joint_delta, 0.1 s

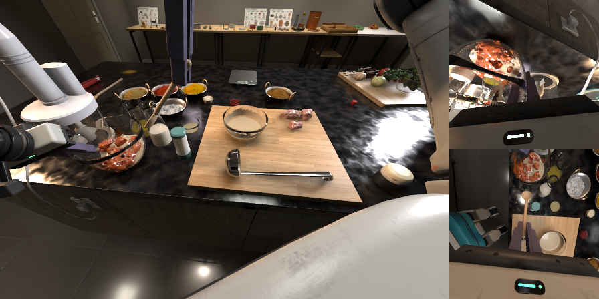R joints 122 24 -79 83 -63 104 11, 434 -64 296, 10 16 -98, 84 -55 -1, 10. L joints 77 59 -73 109 63 -65 58, 592 246 63, 61 -16 -78, -2 98 -22, 11. Torso joints 354. Base. Head -22 47. Camera 144 -30 403, 63 -26 -73, -38 -93 0

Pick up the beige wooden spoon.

R519377445351505507457490 L497504501501512506495489 T498 B500500500
